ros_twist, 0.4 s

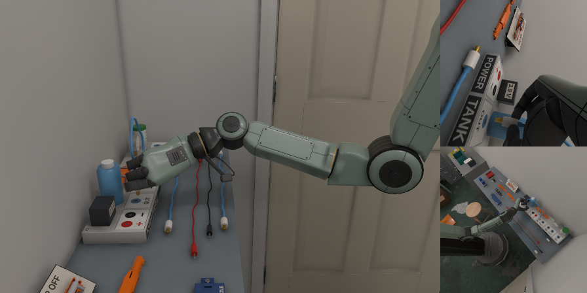R 682 264 83, 86 11 -49, -7 99 10, 2, tips 22 40 129, 25 67 130, 8 54 76, -14 52 67. Base. Camera 106 768 467, 51 -77 -37, -84 -55 0

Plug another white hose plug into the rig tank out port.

twist: {linear: {x: 0.023, y: -0.003, z: -0.028}, angular: {x: 0.00, y: -0.01, z: 0.00}}
gripper: {position: 0.000}
thumb: {thumb_x: 0.000, thumb_y: 0.000, thumb_z: 0.000}
index: {index_x: 0.000, index_y: 0.000, index_z: 0.000}
middle: {middle_x: 0.000, middle_y: 0.000, middle_z: 0.000}
ring: {ring_x: 0.000, ring_y: 0.000, ring_z: 0.000}
cmd_vel: {linear: {x: 0.000, y: 0.000}, angular: {z: 0.000}}
